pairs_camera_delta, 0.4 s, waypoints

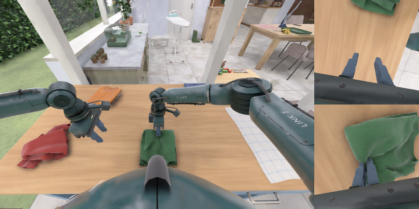R 7 145 593, 0 87 49, 2 49 -87, 5. L -222 120 462, 18 70 69, 1 70 -71, 38. Base. Head 0 45. Camera 1373, 0 -71 -70

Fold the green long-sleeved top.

R: position x=+2 y=-33 z=+26 rotation rx=-0.2 ry=+4.3 rz=+4.3 grip=-2 | head pan=+0.0 tilt=+0.1
